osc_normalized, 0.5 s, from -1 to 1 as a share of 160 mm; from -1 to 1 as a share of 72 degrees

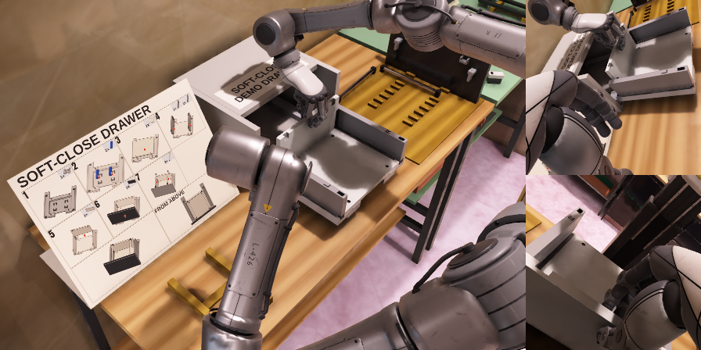R 661 -158 147, -3 4 -100, -100 2 3, 11, tips 16 36 134, 26 64 135, 8 64 136, -11 47 60. L 503 194 263, 0 0 -100, -56 83 0, 46, tips 13 -20 134, 25 -82 136, 6 -82 135, -11 -82 131. Base. Camera 66 667 976, 47 -52 -71, -74 -67 0

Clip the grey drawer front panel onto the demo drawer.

[-0.028, -0.087, 0.247, 0.004, -0.004, 0.033, 0.44, -0.009, -0.041, 0.000, 0.000, 0.048, 0.001, -0.006, 0.053, -0.006, 0.000, -0.008, 0.047, 0.000, 0.000, 0.000, 0.000, 0.000, 0.000, 0.11, 0.000, 0.000, 0.000, 0.000, 0.000, 0.000, 0.000, 0.000, 0.000, 0.000, 0.000, 0.000, 0.000, 0.000, 0.000]
